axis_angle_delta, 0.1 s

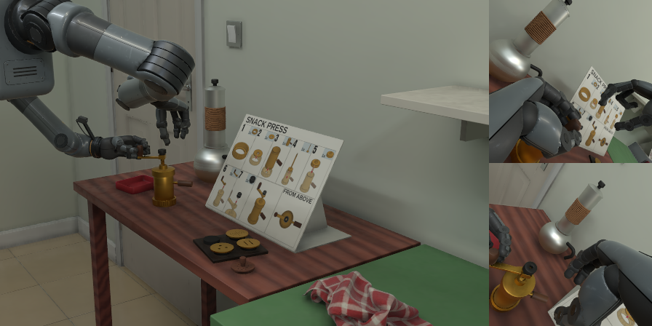R 463 -153 216, 11 0 -99, 96 25 10, 44, tips 16 17 123, 26 77 125, 6 77 124, -13 40 66. L 438 -27 162, -16 -99 -4, -99 16 0, 12, tips 17 -35 123, 25 -64 125, 6 -64 125, -14 -43 56. Base. Camera -668 -1480 616, 70 66 -27, 68 -73 0

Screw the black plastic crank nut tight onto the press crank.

right position: -0.7 -3.5 -0.1; rotation: -0.09 -0.31 0.95 9.0; gripper: 4.4; thumb: 0.0 0.0 0.0; index: 0.0 0.1 -0.1; middle: 0.0 0.0 0.0; ring: 0.0 0.0 0.0
left position: 0.0 0.1 0.0; rotation: 0.48 0.86 0.18 0.2; gripper: 0.0; thumb: 0.3 -2.2 -0.9; index: -0.1 1.3 -0.4; middle: 0.0 1.3 -0.5; ring: 0.0 0.0 0.0
base: 0.0 0.0 0.0
